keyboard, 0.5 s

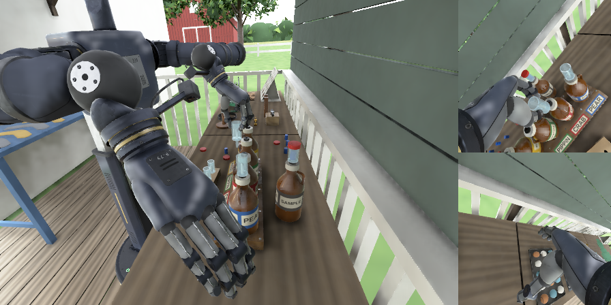R -51 235 192, 0 100 0, 76 0 -65, 96, tips 15 -26 115, 21 120 115, 4 120 116, -13 121 113, -28 116 93. L 7 246 626, 0 100 0, -89 -1 45, 24, tips 15 -28 124, 24 -66 125, 6 -67 125, -10 -43 56, -22 -41 51. Base. Camera 583, -3 48 88, 100 6 0

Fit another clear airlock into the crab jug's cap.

L> d16 f10 s8 x14
